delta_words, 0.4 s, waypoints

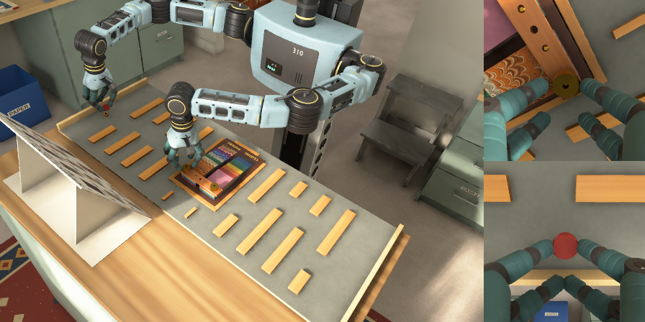R -414 784 1011, -7 100 5, -61 0 -79, 18, tips 18 -16 131, 19 18 131, -19 6 127, -19 -7 127. L -116 794 771, 0 100 0, -93 0 -36, 28, tips 19 22 131, 19 -22 131, -19 -21 131, -19 22 131. Base. Camera 862, 5 71 70, 100 -6 0

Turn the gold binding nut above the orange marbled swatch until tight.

R right 0 tipaway 0 close 15t500511496i500482493m500496498r500504498 L left 13 up 1 near 15 ccw 60 open 1i500500500m500500500r500499500 B500500500
